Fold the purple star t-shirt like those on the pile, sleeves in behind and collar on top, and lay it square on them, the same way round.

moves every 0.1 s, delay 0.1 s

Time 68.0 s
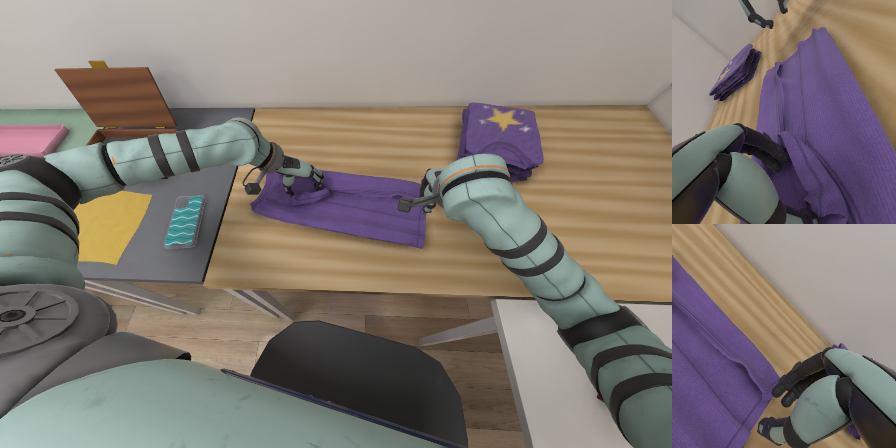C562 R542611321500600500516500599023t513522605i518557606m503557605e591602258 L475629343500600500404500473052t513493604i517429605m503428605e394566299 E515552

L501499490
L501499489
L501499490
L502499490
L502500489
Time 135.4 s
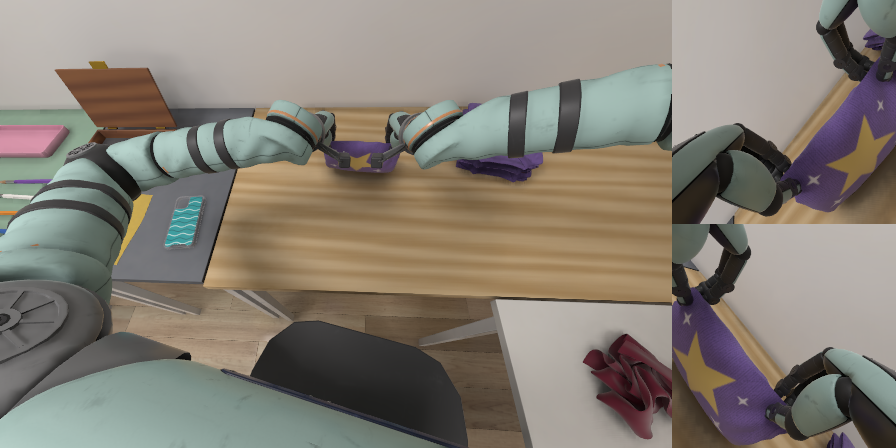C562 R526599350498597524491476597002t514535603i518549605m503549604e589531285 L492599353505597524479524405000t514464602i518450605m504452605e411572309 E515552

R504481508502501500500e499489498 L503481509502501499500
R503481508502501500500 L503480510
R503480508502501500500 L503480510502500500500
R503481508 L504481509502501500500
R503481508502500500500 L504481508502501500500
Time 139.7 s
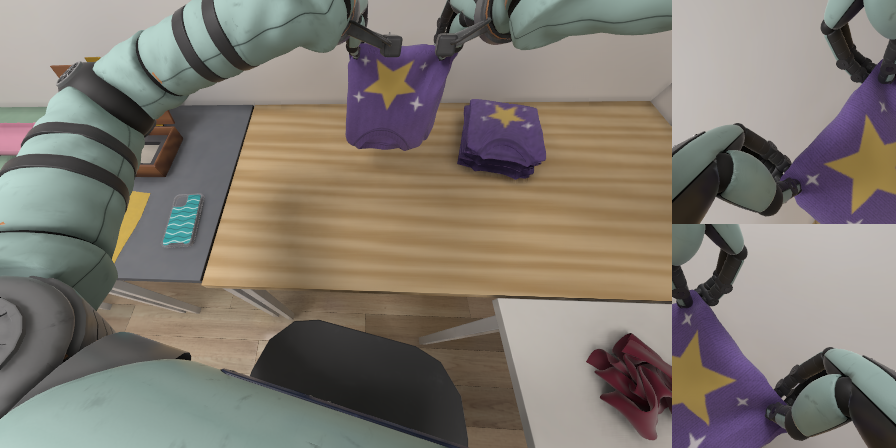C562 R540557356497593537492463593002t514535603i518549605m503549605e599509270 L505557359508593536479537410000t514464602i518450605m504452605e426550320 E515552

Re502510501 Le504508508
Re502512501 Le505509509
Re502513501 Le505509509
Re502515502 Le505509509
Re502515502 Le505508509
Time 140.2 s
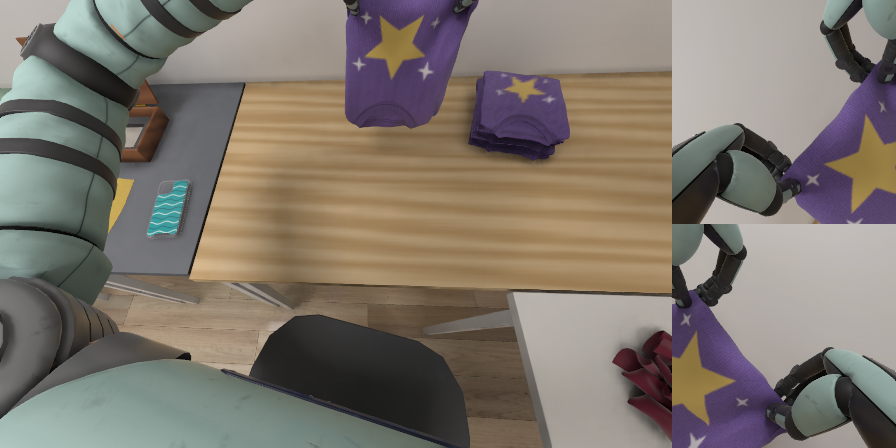C565 R538545350497593537492463593002t514535603i518549605m503549605e598502264 L504545352508593536479537410000t514464602i518450605m504452605e426542317 E515552

Re502516503 Le505509509
R500498498e502515503 Le505508508
Re501514503 L500498498e504507507
R499499498e501513504 L500499498e504507506
R499499499e500511504 Le504507505
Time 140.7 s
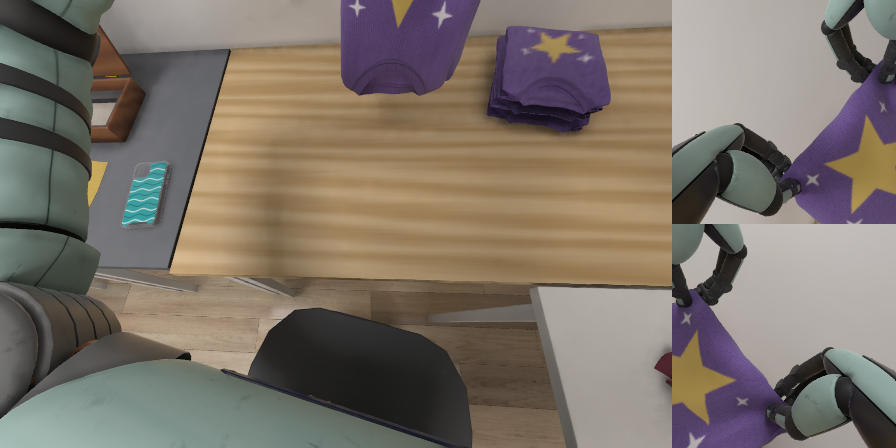C569 R536530342497593537491463593002t514535603i518549605m503549605e598495257 L501531344508593536480537410000t514464602i518450605m504452605e426531313 E515552

R500499499e500507503 L499499499
hold
hold
L500499498
hold
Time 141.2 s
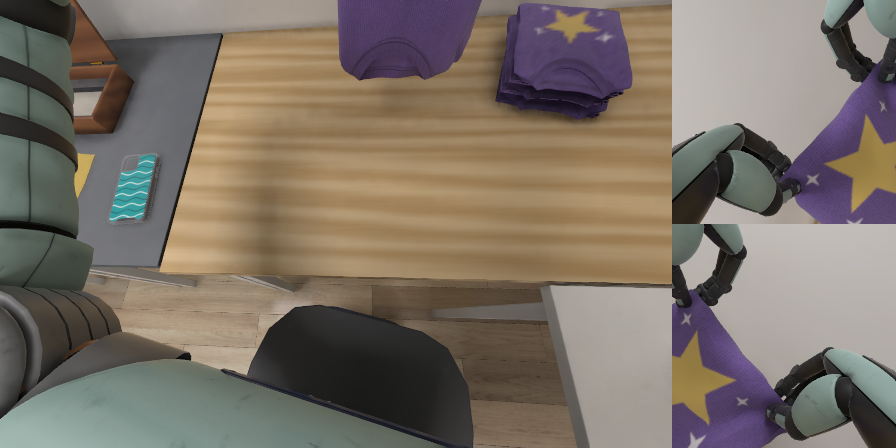C570 R535526339497593537491463593002t514535603i518549605m503549605e598493255 L500526342508593537480537410000t514464602i518450605m504452605e426527312 E515552

hold
hold
hold
hold
hold
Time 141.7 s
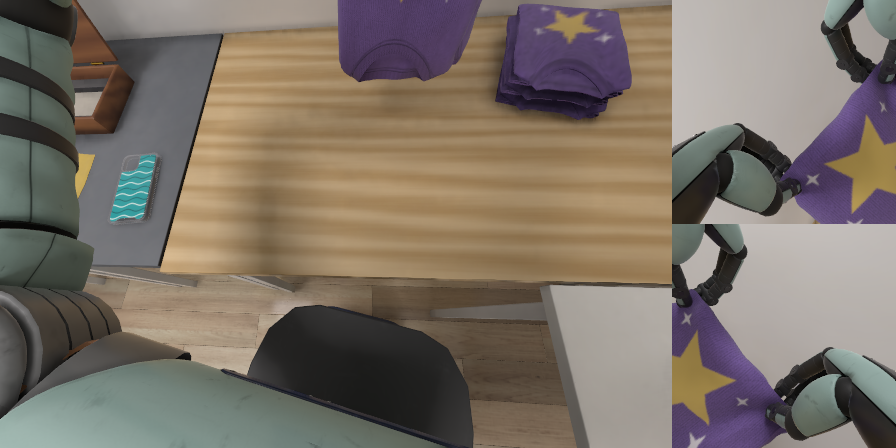C570 R535526339497593537491463593002t514535603i518549605m503549605e598494255 L500526342508593536480537409000t514464602i518450605m504452605e426528312 E515552

hold
hold
hold
hold
hold
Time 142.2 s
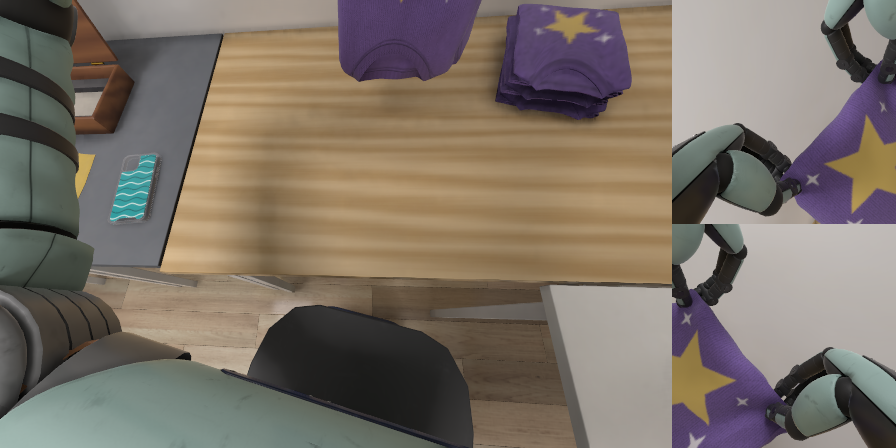C570 R535526339497593537491463593002t514535603i518549605m503549605e598494255 L500526342508593536480537409000t514464602i518450605m504452605e426528312 E515552

hold
B507500492
B519501479
B532502465
B541502454
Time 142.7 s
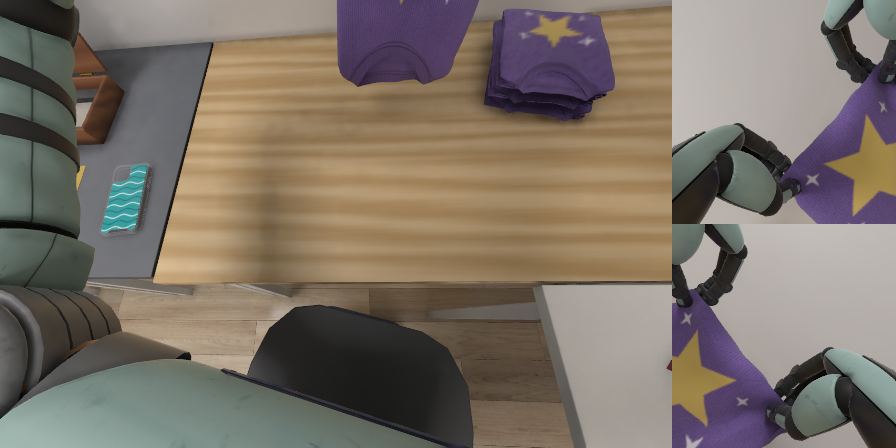C569 R535526340497593537491463592002t514535603i518549605m503549605e597494257 L501526343508593537480538410000t514464602i518450605m504452605e425528312 E515552

B546502448
B546501449
B541501455
Rt504531481 B530501466
B517501481
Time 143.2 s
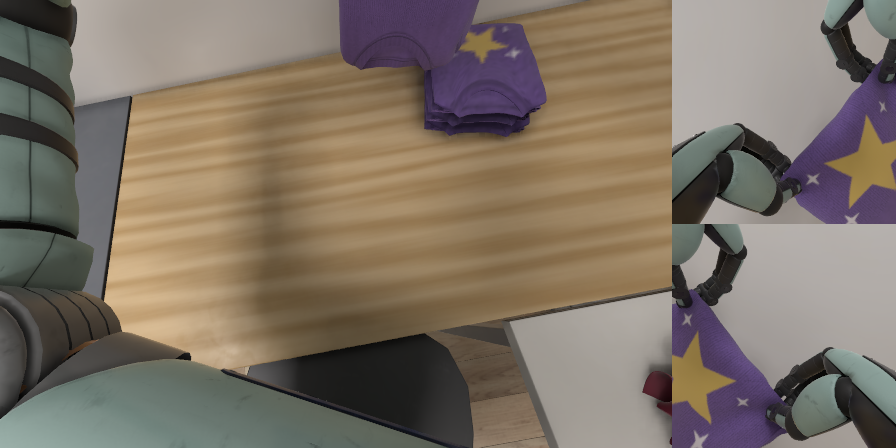C570 R535527339496593536491463593002t514535603i518549605m503549605e596493254 L500527341508593536480537409000t514464602i517450605m504452605e423527308 E515552

hold
hold
hold
hold
hold
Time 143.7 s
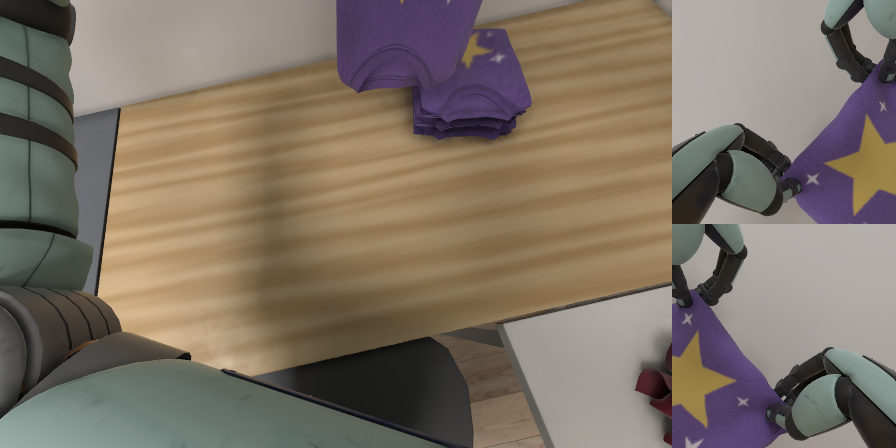C570 R535526339497593537491463592002t514535603i518549605m503549605e598494256 L500526342508593537480538410000t514464602i517450605m504452605e426528313 E515552

hold
hold
hold
hold
hold
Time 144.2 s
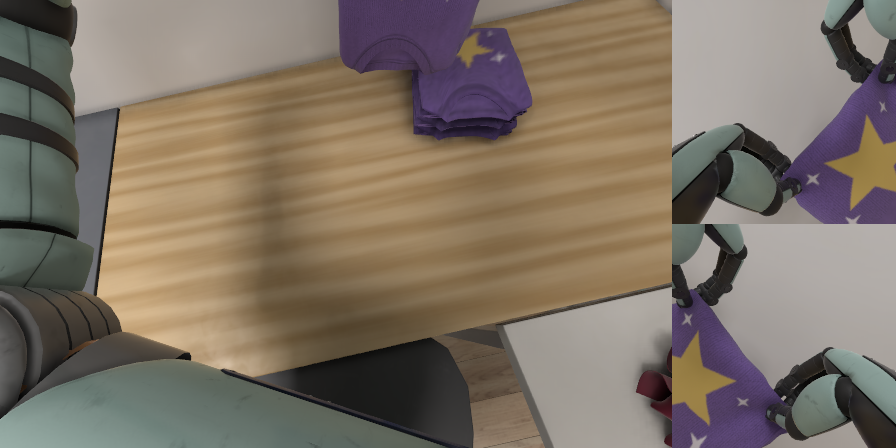C570 R535526339497593537491463593002t514535603i518549605m503549605e598494255 L500526342508593537480537409000t514464602i517450605m504452605e426528312 E515552

hold
E498498
E482484
E454461
E429440
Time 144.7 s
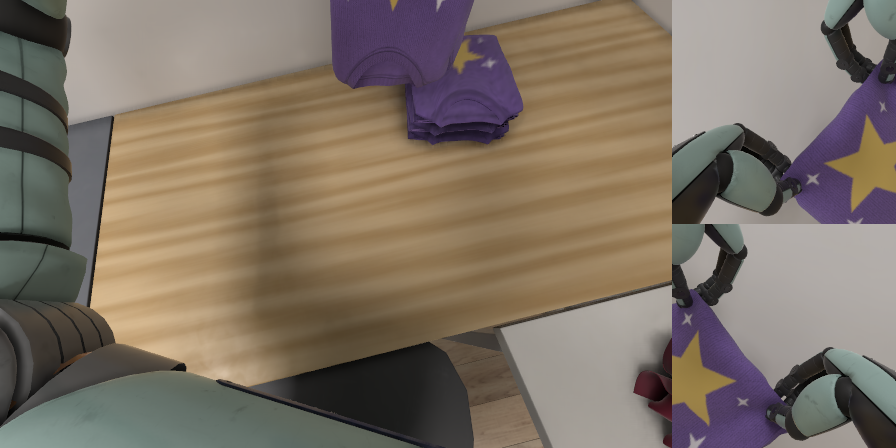C568 R530527340495593536488463592002t514535603i518549605m503549605e597494259 L496527341507593537483537409000t514464602i517450605m504452605e423528308 E512550

E419431
E431442
hold
hold
hold
